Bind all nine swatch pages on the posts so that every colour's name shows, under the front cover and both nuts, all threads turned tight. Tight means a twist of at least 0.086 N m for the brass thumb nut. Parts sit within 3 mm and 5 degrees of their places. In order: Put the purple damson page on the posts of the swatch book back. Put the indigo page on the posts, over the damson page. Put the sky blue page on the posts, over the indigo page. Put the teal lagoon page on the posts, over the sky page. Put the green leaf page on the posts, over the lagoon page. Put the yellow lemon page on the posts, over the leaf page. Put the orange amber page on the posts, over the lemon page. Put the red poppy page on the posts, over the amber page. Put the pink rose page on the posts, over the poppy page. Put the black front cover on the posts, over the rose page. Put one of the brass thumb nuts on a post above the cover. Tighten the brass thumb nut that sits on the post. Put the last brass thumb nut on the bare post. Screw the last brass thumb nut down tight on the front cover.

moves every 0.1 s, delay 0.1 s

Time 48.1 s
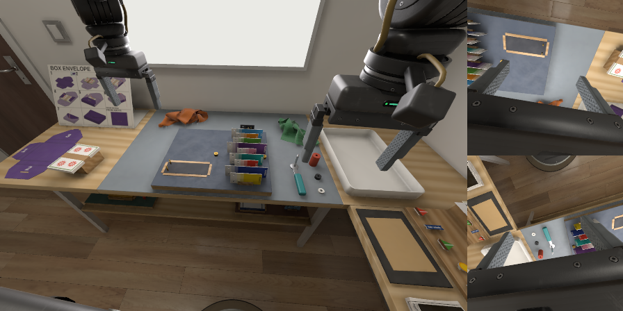C544 R541553299500600500401500514110e591469255 L430559359500600500401500515110e402487302

hold
B501500504
B503500515
B507500530
L498501500 B511500544
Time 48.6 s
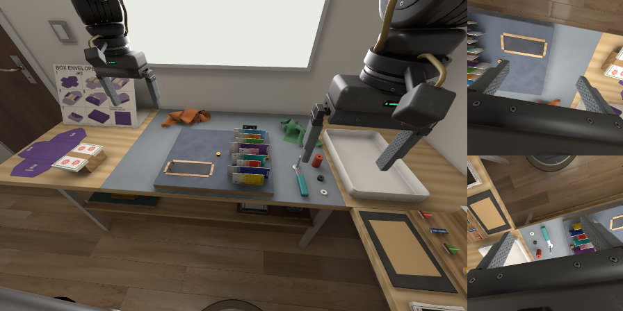C544 R541553299500600500401500514110e591469254 L430559359500600500401500515110e402487303

R498500502 L497501501 B514501556
R498500502 B515501566
L498500500 B516501571
B517501572
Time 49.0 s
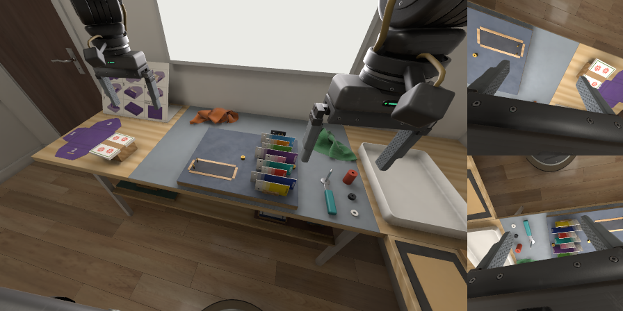C544 R541553299500600500401500514110e592469251 L429559359500600500401500514110e404487303

R499500499 B517501572
B517501569
B515501563
B512501552
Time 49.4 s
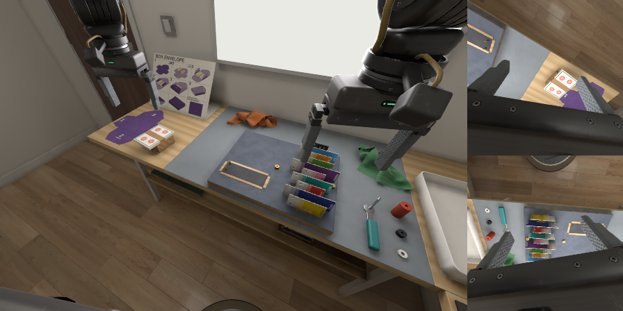C544 R541553299500600500401500514110e592469252 L429559358500600500401500514110e403487303

L501499499 B509501541
R501499498 B506500526
R502499498 L502499499 B503500511
R503500499 L503499500
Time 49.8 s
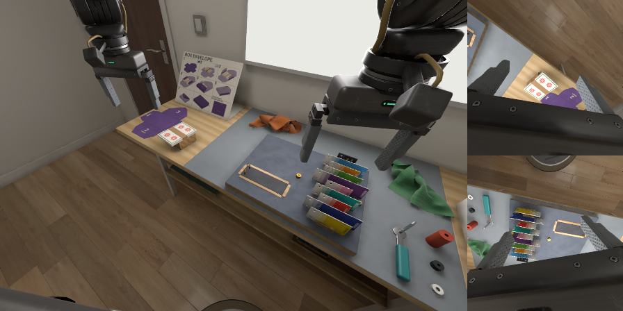C544 R541553299500600500401500514110e591469255 L430559359500600500401500515110e402487302

hold
R501500499
hold
hold
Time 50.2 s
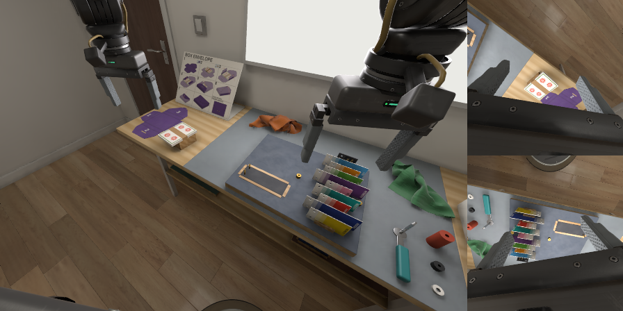C544 R541553299500600500401500514110e591469255 L430559359500600500401500515110e401487302

hold
hold
R505505504500508500495e508507511 L511505500500508500500
R511512510500517500485e512513518 L522510500500517500495
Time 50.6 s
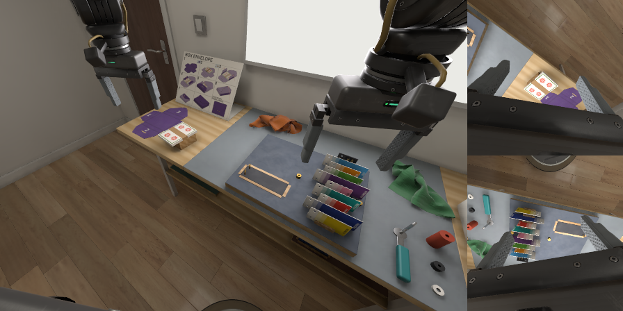C544 R541553299500600500401500515110e591469255 L430559359500600500401500515110e402487302

R517519517500524500500 L533516501500525500500
R522524522500528500488 L540519501500528500490
R526528524500530500500 L546521500500530500500
R528530526500530500489 L549523500500530500496
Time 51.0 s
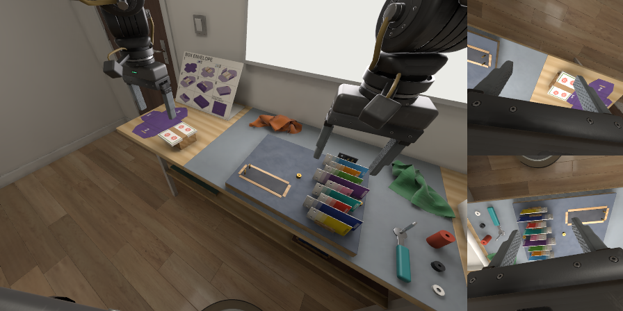C544 R548561306500600500413500549083e596474263 L444566359500600500413500549100e407489306

R529531527500530500500 L551524500500529500500
R529532528501530500488 L552525500500530500496
R529533528501529500500 L552525501500530499500
R529532528500529500488e517529524 L552524500500530499495
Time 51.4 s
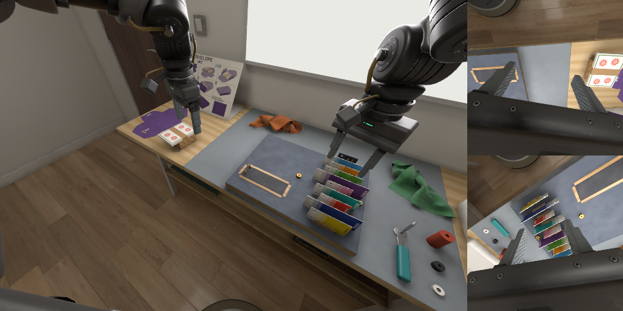C544 R560574318500600500441500581060e602483272 L465576359499600500441500581092e420492313

R529532527500530500500e517532524 L552524500500529499500
R528532528501530499488e518536523 L552525500500530500496
R529532528501530499500e515535520 L552525500500530500500
R529532528500530500488 L552525500501530499496
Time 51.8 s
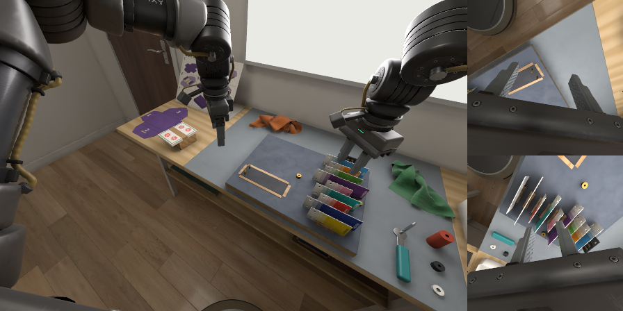C544 R572587329500600500479500598035e609496282 L486586359499600500480500598083e437497318

R528532527500530500500 L551524500501529499500
R526533525501529500495 L550523500500529500496e546525504
R521536521501529499500 L547522500500529500500e543528503
R516538515501529500500 L542521500500529500500e538530502
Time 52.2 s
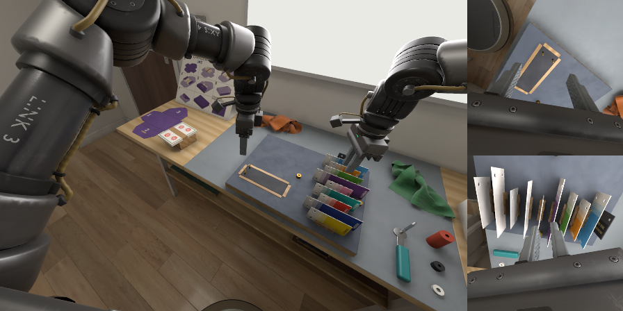C544 R583601340500600500522500598018e613509289 L508596360500600500522500598075e457506320

R508532508500526500500e506528510 L534517501500526500500e532524498
R502521503500521500500 L527512500500521499500e526520498
R499510501501513499500 L516506500501513499500
L505502499501505500497
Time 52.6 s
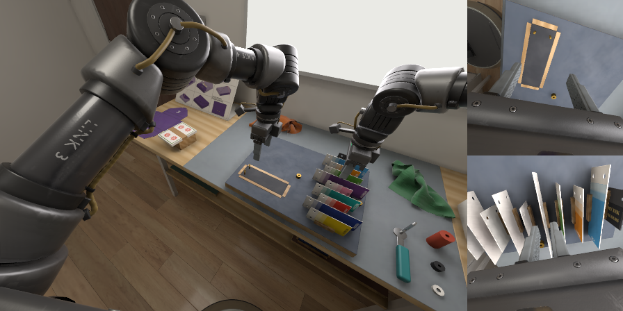C544 R586613343500600499554501584018e614520293 L521603360500600499553501584075e471516319

L499500500501501500497
L499499500500500500497
hold
L500500500
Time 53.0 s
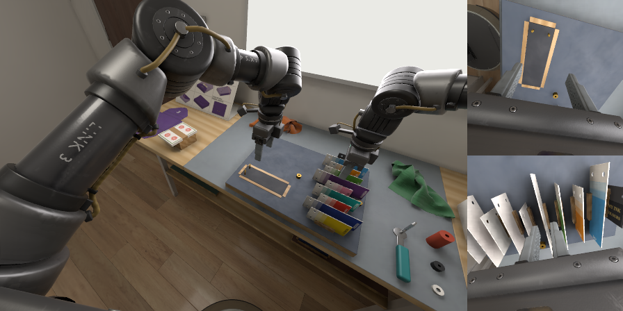C544 R586613343500600500555499583018e615520294 L521603360500600500555500583072e473517319

hold
hold
hold
R500505499
R500511499
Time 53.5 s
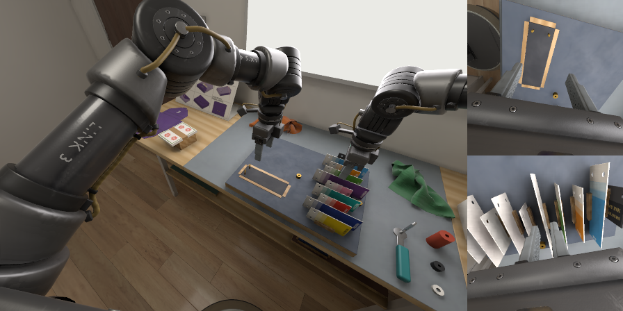C544 R586613343500600500555499583018e615520294 L521603360500600500555500583072e473517319

R499520499
R499524500
R499522501
R499515500
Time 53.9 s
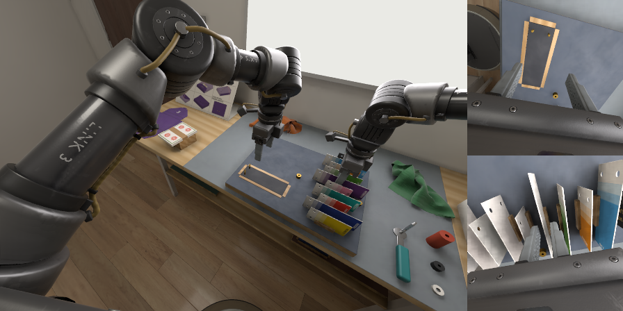C544 R586621343500600500555500583018e615525295 L521603360500600500555500583072e473517319

R499508500500499501500
R500502499500499501482
R500500500500500500500
hold
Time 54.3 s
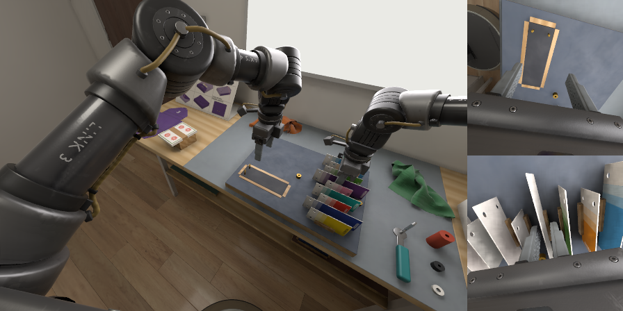C544 R586624343500600500554500584016e615528296 L521603360500600500555500583072e473517319

hold
R500498500
R500491500 L502499497502501498500
R500482500 L505498494504502496500
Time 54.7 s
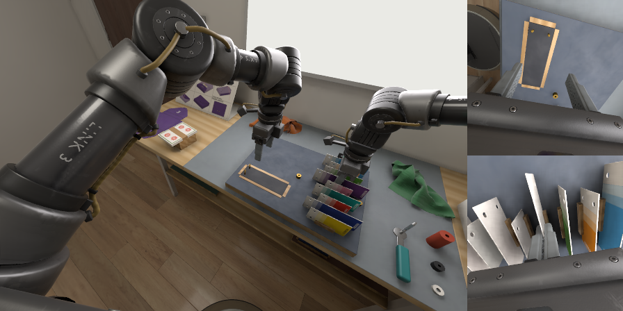C544 R586624343500600500555500584001e615528296 L521603360500600500555500583072e473517319

R498466499500500500500 L509496489507504493500
R496455498498501501500 L512495485509505491500
R487457494494504506500 L515493481512507489500
R477470489488506511500 L518493479513508487500
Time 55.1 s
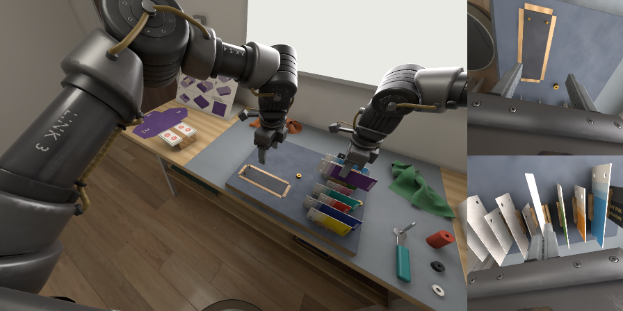C544 R585610343498600498556502583001e615521294 L526602355510599511559485579072e465514321

R469483486484509515500 L520492478514509486500
R464491484481510518500 L520492478514509486500
R461494483480511519500 L520491477514508486500
R460494483479511519500 L520491476514508486500
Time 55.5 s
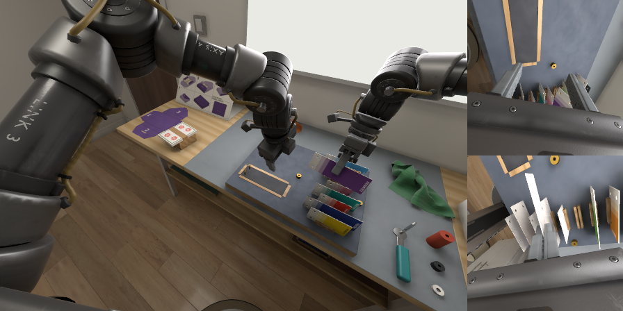C544 R572603337475594477562534571001e613520295 L534598346531591528563458566072e457510322

R462493484480511519500 L519491477514508486500
R464493485482511518500 L520492478514509486500
R473494488486508514500 L519498485511507489500e506504500
R482496492490506510500 L518505492507505493497
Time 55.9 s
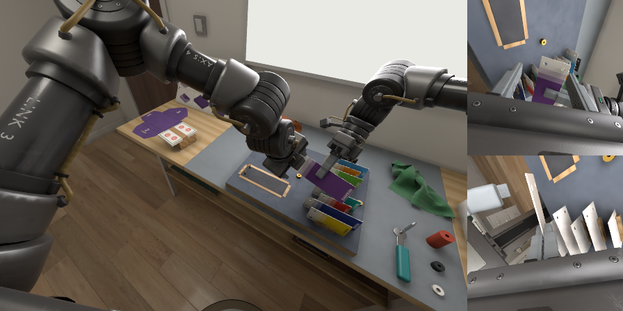C544 R556600330449576460558565548001e613529298 L542595337551576540559435548072e455509323

R491498496495503505500 L514508499504502496497
R497499499498501502500 L509508503501501498497
L503504503500500500500
R499500500
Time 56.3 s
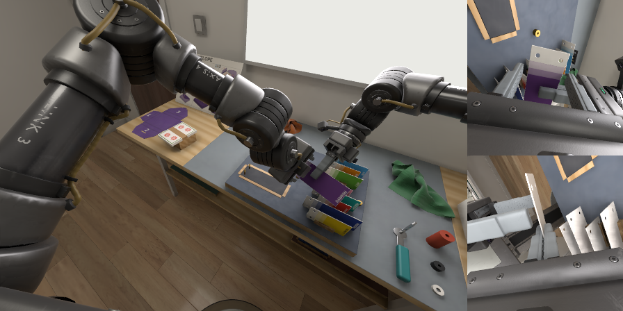C544 R553599329442569457556572542001e615534298 L547598337556572541557430543069e458513323

L500500500
hold
L500500500
hold
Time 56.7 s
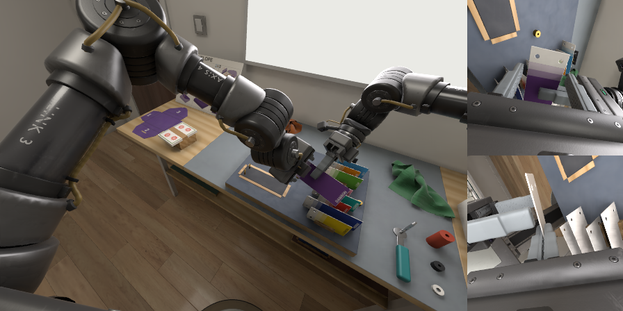C544 R553599329442569457556572542001e615534299 L547598337556572542558430543069e458513324

hold
hold
L502502501
L504504502500500500484
L503504502
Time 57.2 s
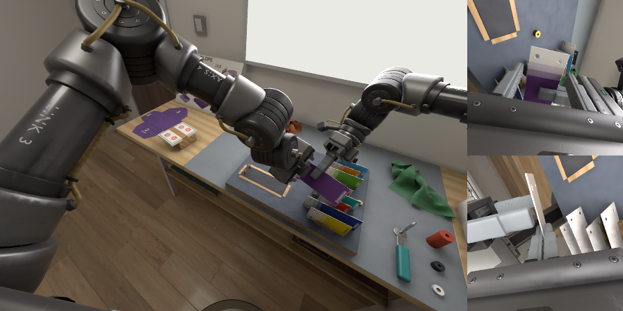C544 R553599329442569457556572542001e615534299 L547598337556572542558430543069e458513324

hold
L500500500
hold
hold
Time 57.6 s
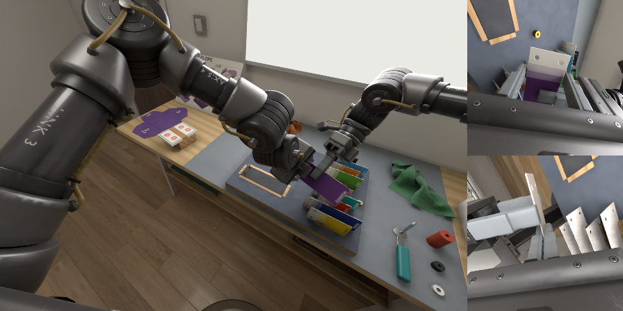C544 R553599329442569457556572542001e615534298 L548599338556572542558430543058e459515324

R500500500500500500517
hold
hold
hold
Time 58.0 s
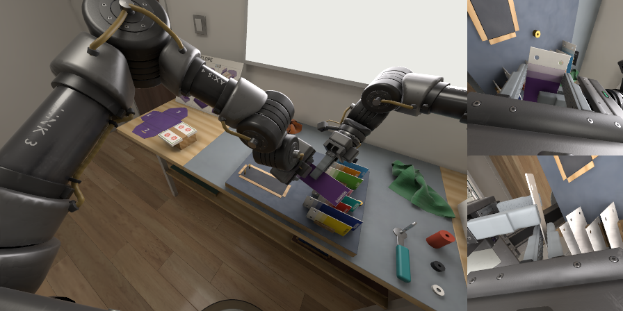C544 R553599329442569457556572542016e615534298 L548599338556572542558430543058e459515324

R501499500
R504494503
R509489506501500499500 L499500501
R516484508503498497500e492471497 L494503504498498502500
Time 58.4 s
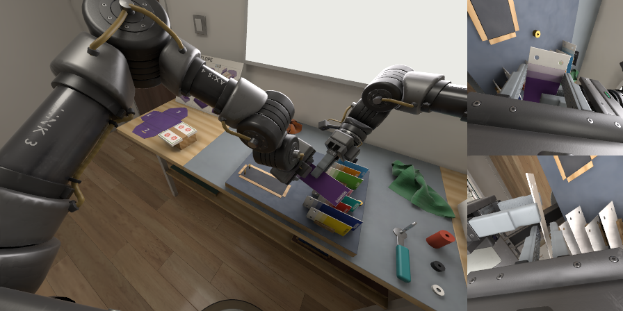C544 R554598330442570457556572542018e614533298 L548599338556572542558430543058e459515324

R521485505507496494500e493465493 L487507508494496505500
R519496495512493488500 L477512515489494510500
R514510483517490484500 L468517521485492515500
R512517478519489482500 L462520524482490518500
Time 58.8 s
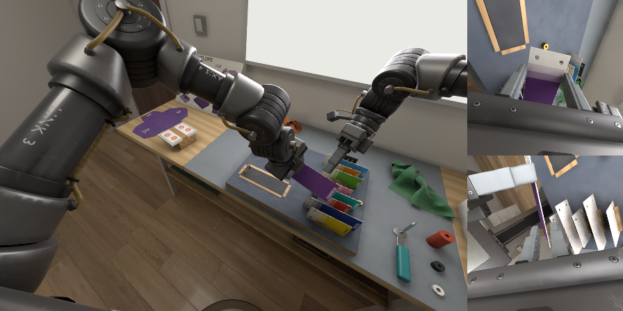C544 R562595330454581463560559554018e613522296 L541603342546581537561442554058e457515325

R511518478520489481500 L461520524481488518500e501505502
R511518478520489481500 L460520525481488518500e507507501
R510517479520489482500 L460520524481489518500
R509519481517490484500 L463521522483490517500
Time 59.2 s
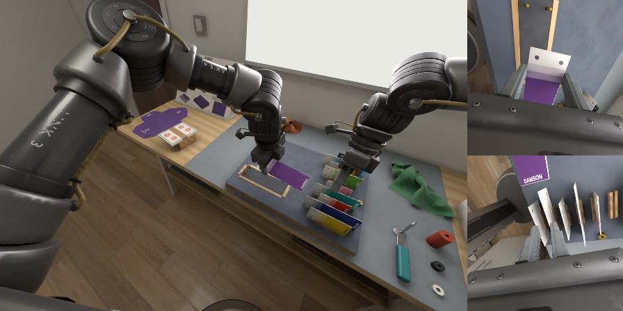C544 R566602321482597483561524576018e619517289 L525611352519597517561475575058e457517326

R508522485514492486500 L469522519485491515500
R505523491509495491500 L481521511491494509500
R502521496 L492518504496497504500
R500512498 L498511501
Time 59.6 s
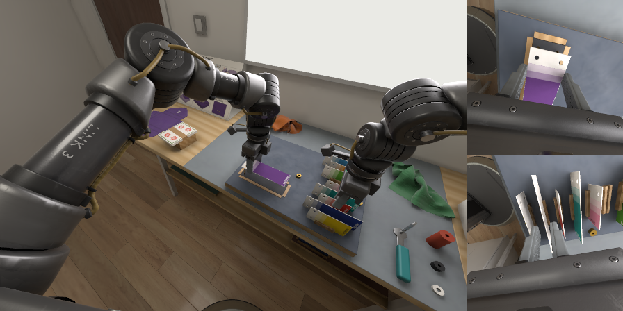C544 R569611315499600500555500584018e619517288 L514620358501600500555499584058e464525326

R500504499
hold
hold
hold
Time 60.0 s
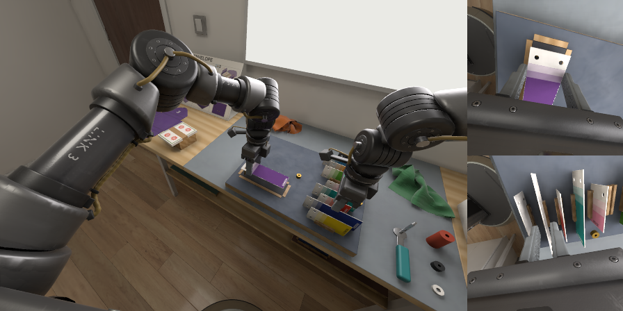C544 R569613315500600500555500584018e619519290 L514622359500600500555500584058e465527327

R500505500 L500504500
R499511500e497504504 L500508499
R499519500 L500511499
R499523500 L499510500
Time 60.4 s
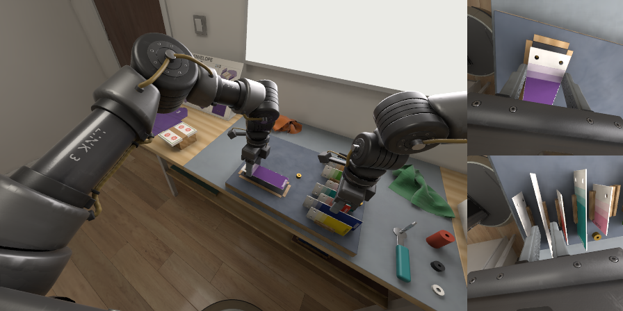C544 R569616315499600500555500584018e619520290 L514624359500600500555500584058e465528327

R500521500 L499506500
R500515500 L500502500
R500508499
hold
